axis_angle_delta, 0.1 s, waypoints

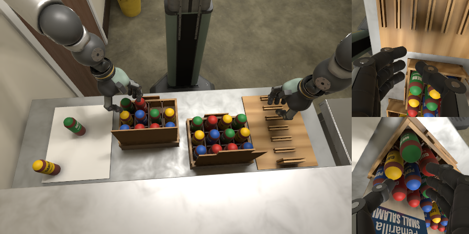R 441 -274 161, 11 18 -98, -70 71 6, 49, tips 0 -34 145, 23 32 146, 0 33 146, -23 32 146. L 500 230 172, -16 0 -99, 99 -2 -16, 15, tips 0 17 145, 23 -15 146, 0 -15 146, -23 -15 146. Base. Camera 767 -141 769, -39 4 -92, 8 100 1

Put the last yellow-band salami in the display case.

right position: 3.8 -6.1 1.1; rotation: -0.27 -0.96 -0.11 0.5; gripper: 4.9; thumb: 0.0 0.0 0.0; index: 0.0 0.0 0.0; middle: 0.0 0.0 0.0; ring: 0.0 0.0 0.0
left position: 0.0 -0.1 0.0; gripper: 1.5; thumb: 0.0 0.0 0.0; index: 0.0 0.0 0.0; middle: 0.0 0.0 0.0; ring: 0.0 0.0 0.0
base: 0.0 0.0 0.1
